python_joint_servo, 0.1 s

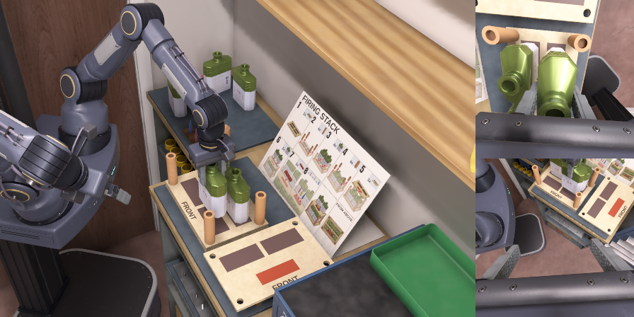R joints -9 -3 -33 81 13 100 -102, 349 -340 439, 10 54 -84, 98 -18 0, 110. L joints -29 48 1 76 -20 67 -12, 508 -20 207, 0 0 -100, -78 -63 0, 46. Torso joints 567. Base. Camera 789 -1114 1300, -14 73 -67, 98 20 1
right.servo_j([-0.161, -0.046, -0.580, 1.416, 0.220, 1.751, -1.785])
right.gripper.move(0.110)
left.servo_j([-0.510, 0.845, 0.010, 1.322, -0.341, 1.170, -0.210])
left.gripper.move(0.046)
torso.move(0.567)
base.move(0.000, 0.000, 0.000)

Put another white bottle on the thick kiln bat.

right.servo_j([-0.161, -0.047, -0.580, 1.417, 0.219, 1.751, -1.785])
left.servo_j([-0.499, 0.885, 0.003, 1.352, -0.349, 1.100, -0.201])
left.gripper.move(0.040)
